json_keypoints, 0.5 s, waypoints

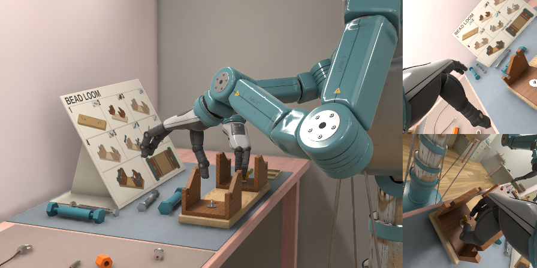R 399 -109 46, 0 0 -100, -42 91 0, 13, tips 17 27 107, 17 66 107, 7 44 74. L 431 240 153, 21 -4 -98, -96 17 -21, 96, tips 15 24 116, 21 -117 118, 4 -118 119. Base. Camera -91 1437 471, 36 -92 -19, -93 -36 0
{"right": {"points": [398.9, -109.2, 165.8, 405.9, -124.2, 45.8, 392.2, -94.4, 45.7], "thumb": [17.2, 27.3, 106.6], "index": [17.4, 66.3, 107.3], "middle": [6.6, 43.8, 73.9]}, "left": {"points": [406.0, 244.2, 270.0, 374.8, 249.6, 140.5, 486.5, 230.2, 164.8], "thumb": [15.2, 23.8, 116.5], "index": [21.4, -117.0, 117.6], "middle": [4.1, -117.9, 118.8]}, "base": [0.0, 0.0, 0.000]}

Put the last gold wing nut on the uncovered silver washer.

{"right": {"points": [409.4, -154.3, 220.1, 413.4, -170.8, 100.1, 406.5, -139.0, 100.0], "thumb": [17.0, 26.6, 106.6], "index": [17.3, 66.3, 107.3], "middle": [6.5, 44.0, 73.6]}, "left": {"points": [405.8, 244.2, 270.0, 374.7, 249.6, 140.6, 486.4, 230.2, 164.8], "thumb": [15.3, 23.9, 116.4], "index": [21.5, -117.1, 117.1], "middle": [4.2, -117.3, 118.7]}, "base": [-0.1, -0.1, 0.000]}
